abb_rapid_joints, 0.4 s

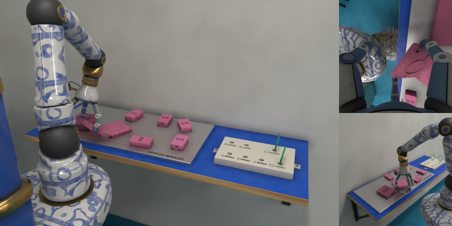R joints -46 10 -32 122 20 67 32, 326 140 81, -31 16 -94, 82 -45 -34, 117, tips 0 -64 148, 60 31 148, -61 32 148. Torso joints 424. Base. Camera -530 -577 584, 85 35 -40, 38 -92 0
MoveAbsJ [-45.9,10.2,-32.1,121.6,20.0,66.9,31.6], vmax, fine, tool0;
g_MoveTo 117.3;
Set_thumb [0.0,-63.7,148.4];
Set_index [59.8,31.3,147.7];
Set_middle [-60.7,32.1,147.8];
Set_torso [423.9];
Set_base [0.0,0.0,0.0];

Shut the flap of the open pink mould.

MoveAbsJ [-42.2,12.2,-33.5,113.5,19.0,74.1,29.0], vmax, fine, tool0;
g_MoveTo 102.2;
Set_thumb [0.0,-63.9,148.1];
Set_index [50.5,28.8,148.6];
Set_middle [-51.4,29.5,149.2];
Set_base [-0.1,-0.1,0.0];
